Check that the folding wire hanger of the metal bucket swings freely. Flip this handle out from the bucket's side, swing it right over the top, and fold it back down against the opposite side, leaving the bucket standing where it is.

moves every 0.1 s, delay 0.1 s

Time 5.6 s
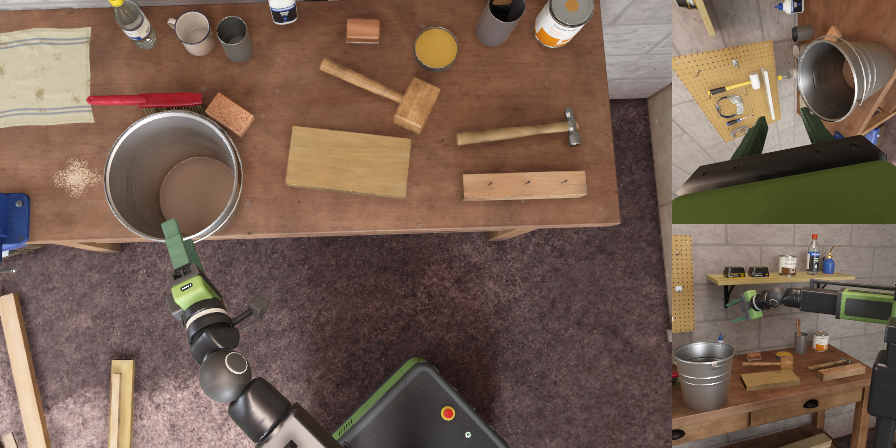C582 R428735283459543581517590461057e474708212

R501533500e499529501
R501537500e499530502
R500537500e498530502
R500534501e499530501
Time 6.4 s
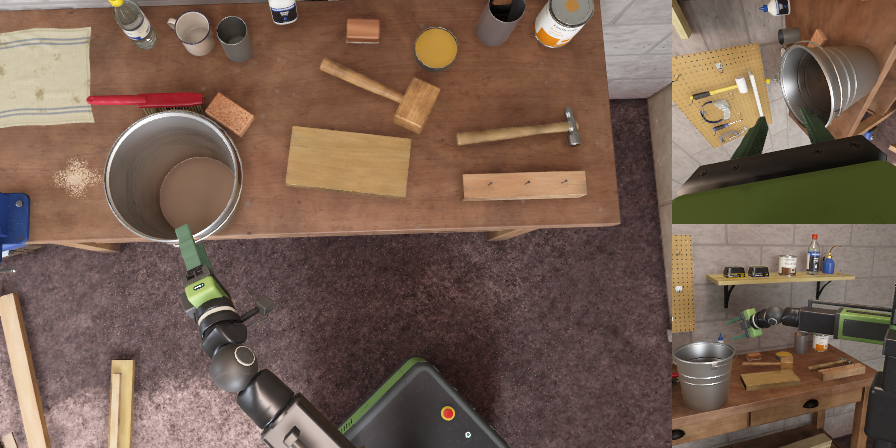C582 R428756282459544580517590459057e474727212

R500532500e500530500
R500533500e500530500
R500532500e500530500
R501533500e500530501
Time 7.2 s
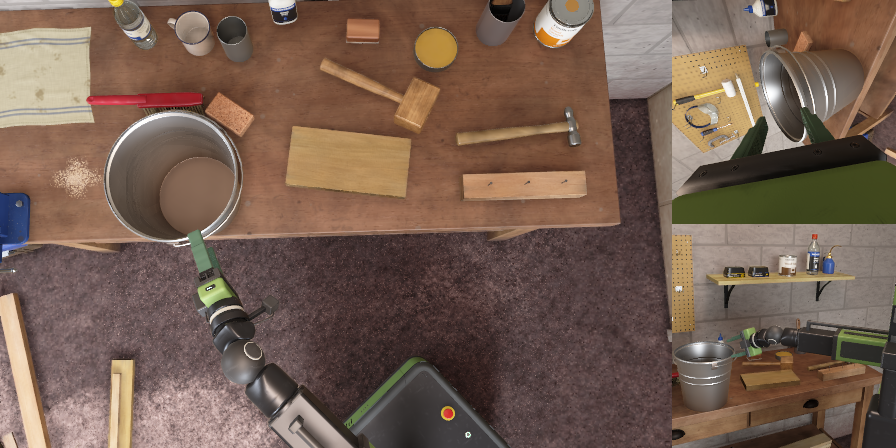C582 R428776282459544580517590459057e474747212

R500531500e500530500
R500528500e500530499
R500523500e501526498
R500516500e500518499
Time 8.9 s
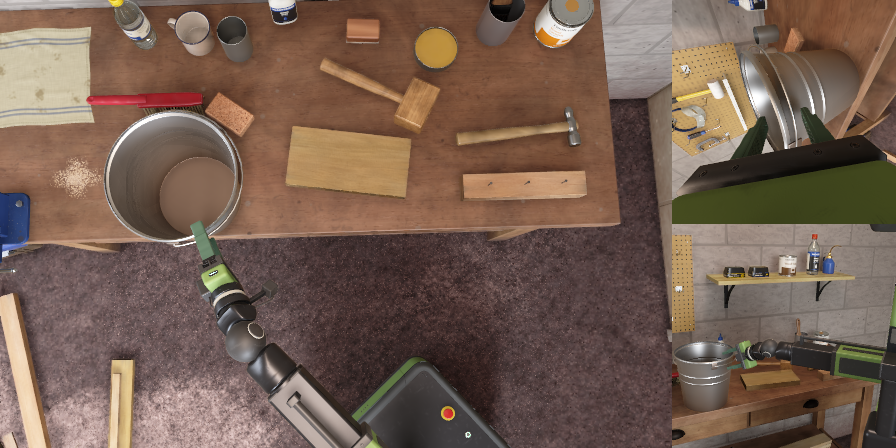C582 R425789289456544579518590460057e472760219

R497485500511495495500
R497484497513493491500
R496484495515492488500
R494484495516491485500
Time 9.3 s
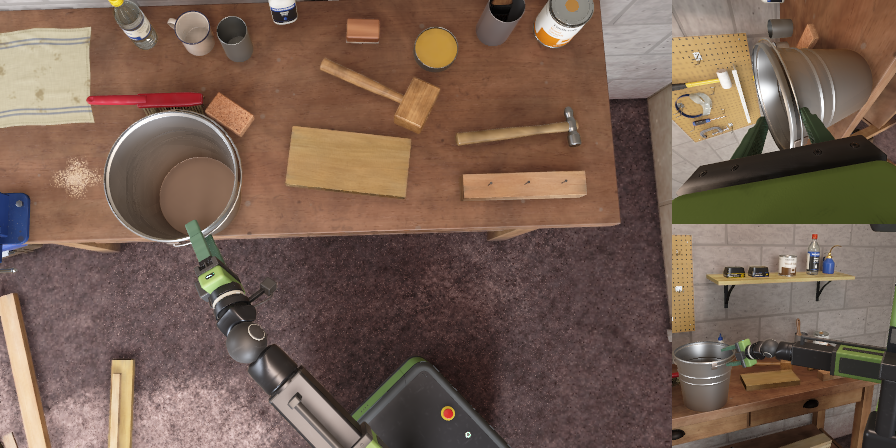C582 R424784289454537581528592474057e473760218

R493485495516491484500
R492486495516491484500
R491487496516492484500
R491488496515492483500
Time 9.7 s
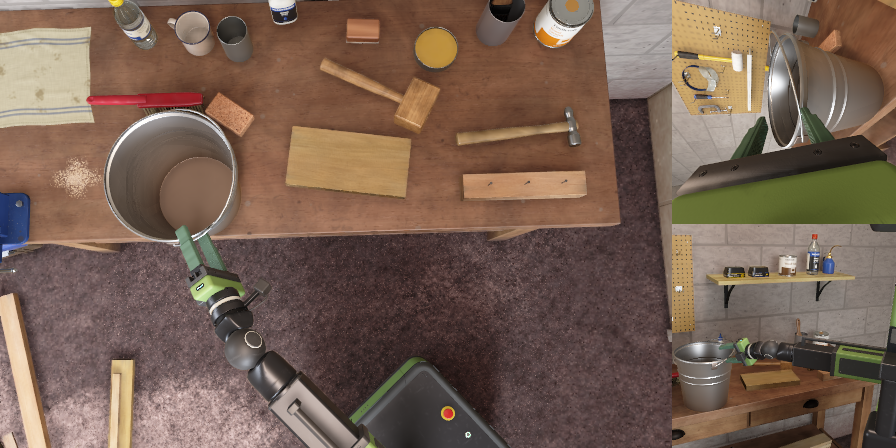C582 R421780287452530582546589494057e472760215

R490490497515492483494
R489493499514492482500
R489495501513492482493
R488497502512491481500
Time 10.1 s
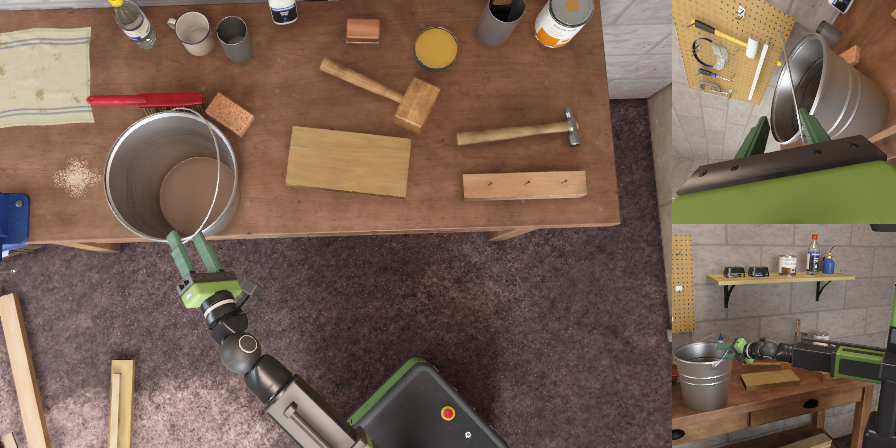C582 R418777287450526583562577512044e470760215

R488498503512491481492
R488499503512491481500
R488499503512491481492
R488499503512491481500
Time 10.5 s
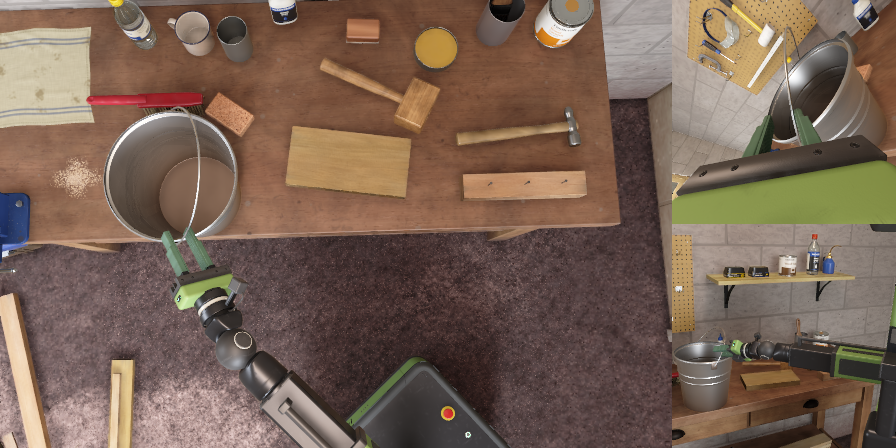C582 R414777288448526581575560529029e468760216

R489499503512491481491
R489499502512492481500
R489499501512492481495
R487499500513492482500
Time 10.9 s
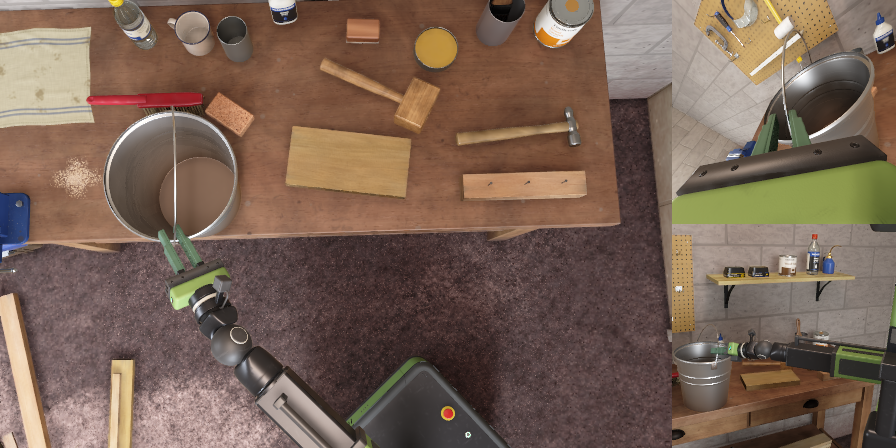C582 R410777288446526580582538544015e465760218

R486500499513491481496
R485501499512492481500
R485502499512492481500
R486503500511493481500
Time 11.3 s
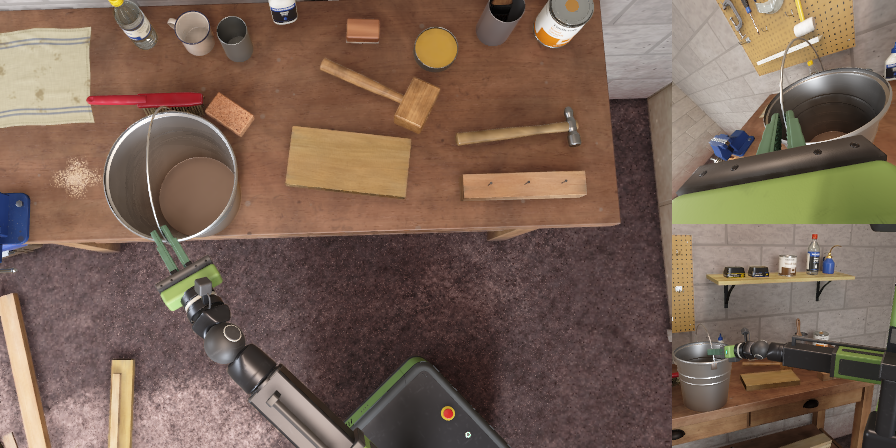C582 R405777288444526578582513555011e462760219

R487504501510493482500
R490504501508494485500
R493503501506496489500
R496502501
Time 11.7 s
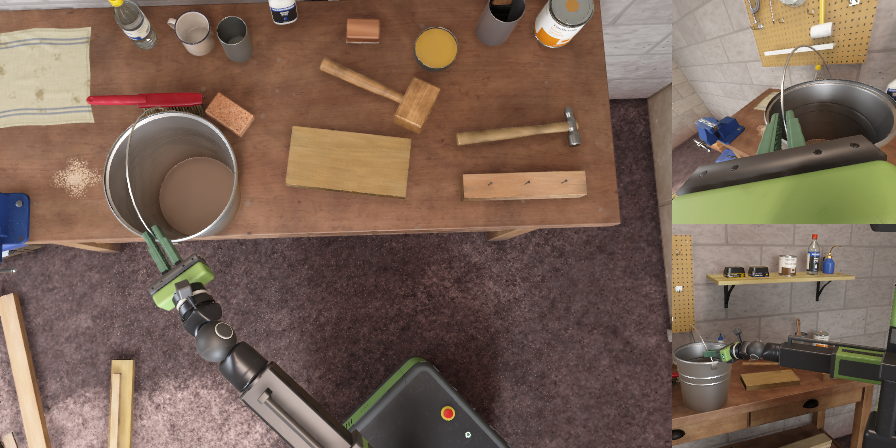C582 R402778288443528577579493561011e459760220

hold
hold
hold
R499501500501499498500
R497501501502498495500
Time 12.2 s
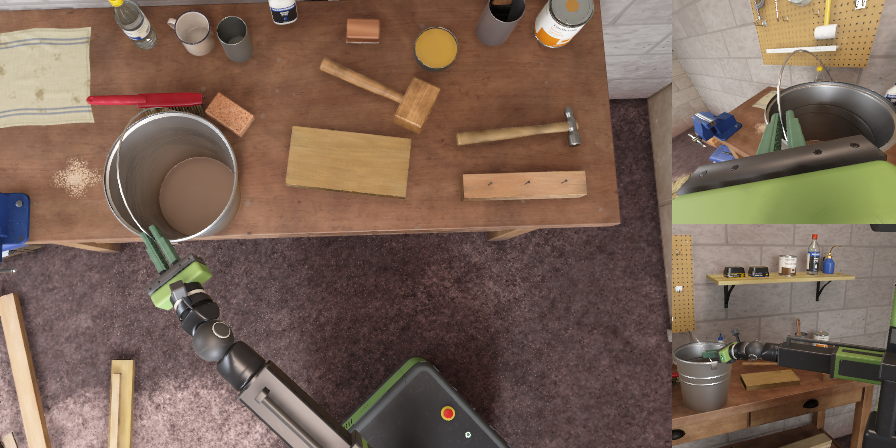C582 R401779288443528577578490561011e458760220

R496502502504497492500
R495503503505496491510
R497502504505497491500
R500501505505497492521
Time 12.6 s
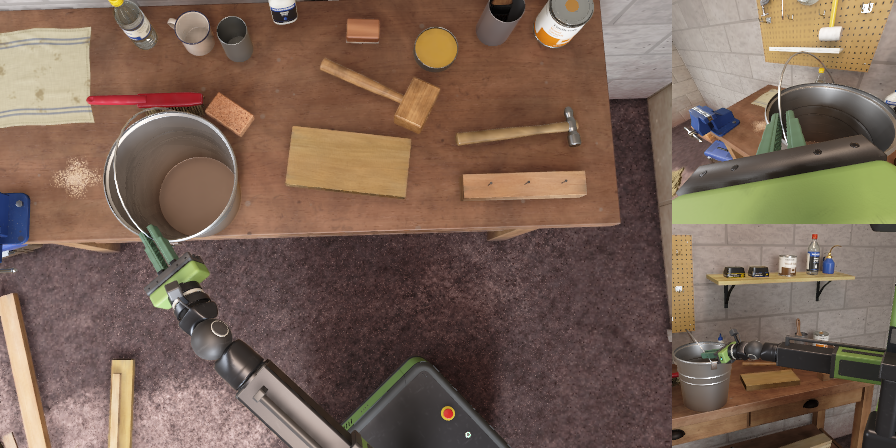C582 R400779289443529577575481563018e457760221

R502500504505497492500
R503499504506497492512
R504499504506497492500
R504499503507496491509
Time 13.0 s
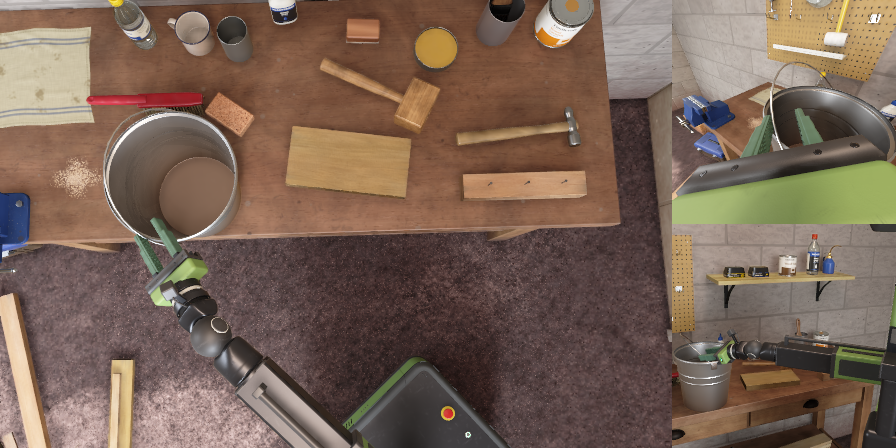C582 R400779290443530577571470564044e457760222

R503500500508496489500
R500501498509495487505
R497504496509494484500
R493506496510492482504
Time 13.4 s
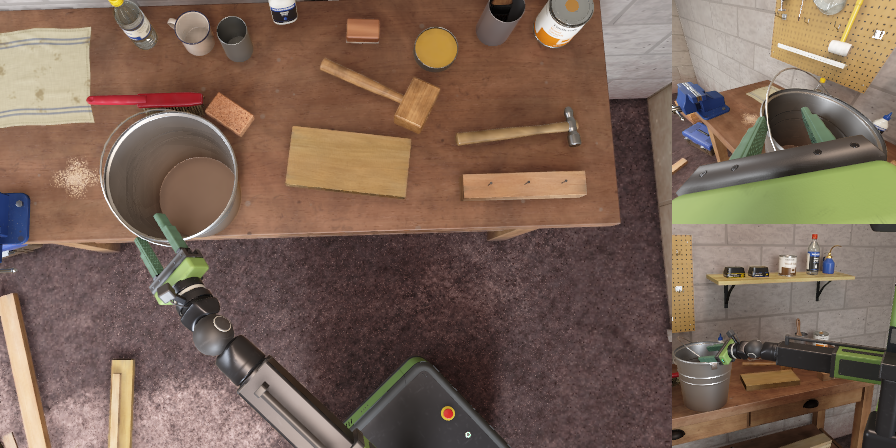C582 R401780290443530576563456564059e458760222

R492509496510491480500
R492510497509491480500
R492511498509491480500
R493511498508490480500
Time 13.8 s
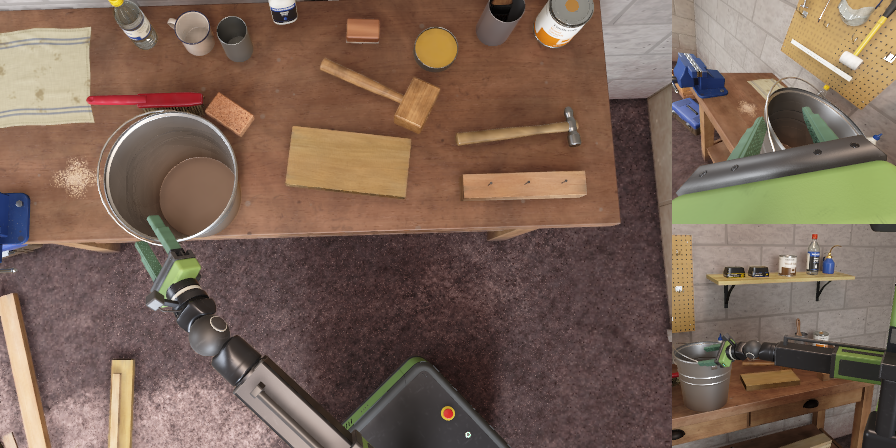C582 R398782289442534574545437563063e455760223

R494512498507490481500
R496513498505490483500
R497513497502492488500
R499512494498494493500
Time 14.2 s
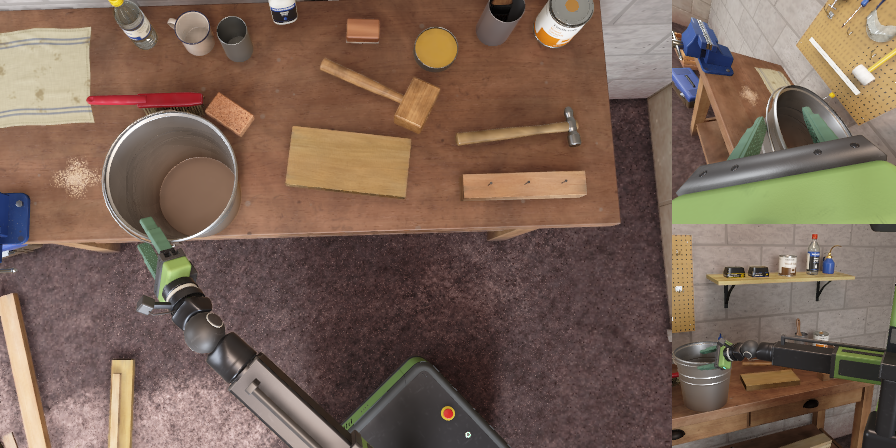C582 R396786288442540571524425562063e454760224

R500507489498495498500
R503501484499496500500
R506496477501495502500
R510492470502494503500
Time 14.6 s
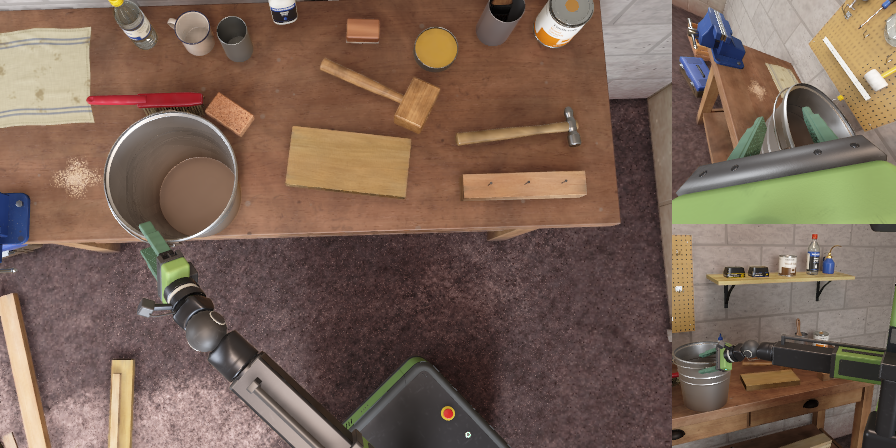C582 R396788284440543567518425564063e457760222

R516488463504493504500
R521485458505492505500
R525483456505492505500
R526483457505492506500
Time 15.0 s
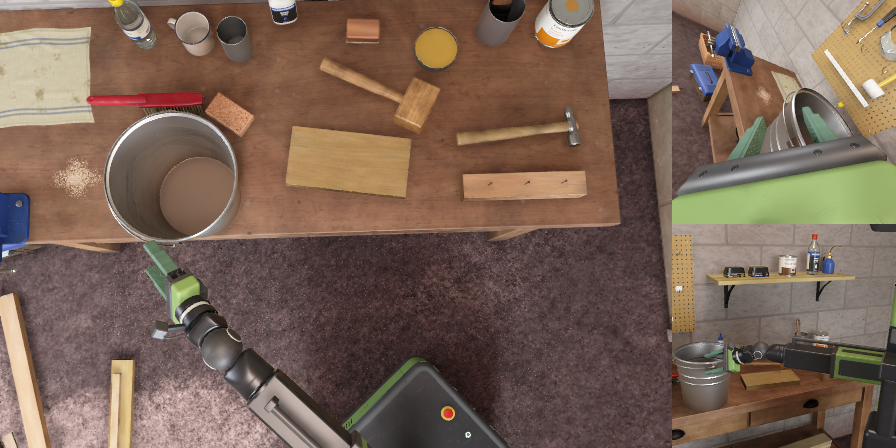C582 R402785272433537564516423562063e468760212

R523486465504494505500
R517489475503496504500
R510494486
R504497494501499501500
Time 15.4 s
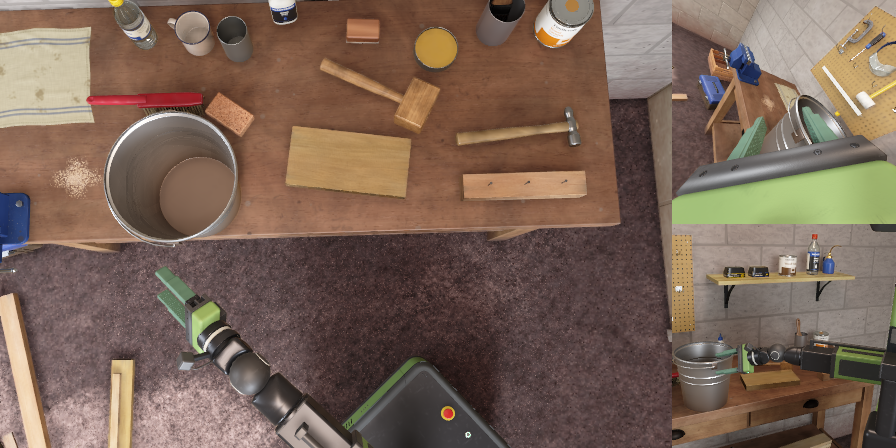C582 R409780261427531561516421560063e477760204

hold
hold
hold
hold
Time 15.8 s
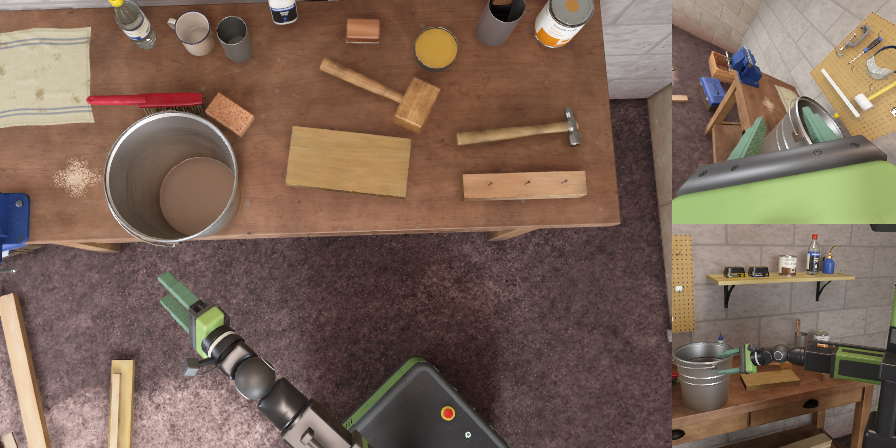C582 R409780261426530561516421559063e478760204

hold
hold
hold
hold
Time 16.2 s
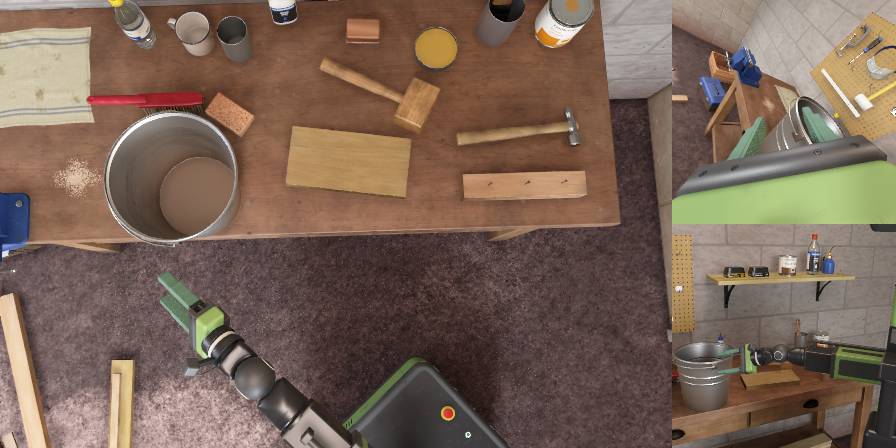C582 R409780261426530561516421559063e478760204

hold
hold
hold
hold
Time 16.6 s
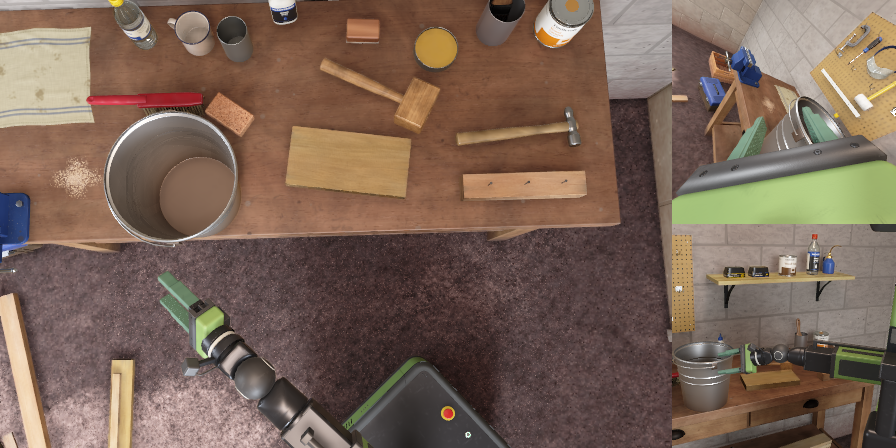C582 R409780261426530561516421559063e478760204

done
